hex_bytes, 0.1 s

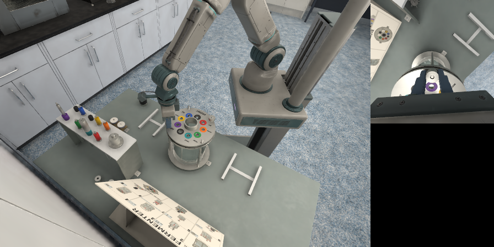R -52 603 503, 1 100 0, -16 0 99, 25. Base. Camera 840, 2 77 64, 100 -3 0

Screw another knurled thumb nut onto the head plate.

7FD7FC802805803A8AD38800800800
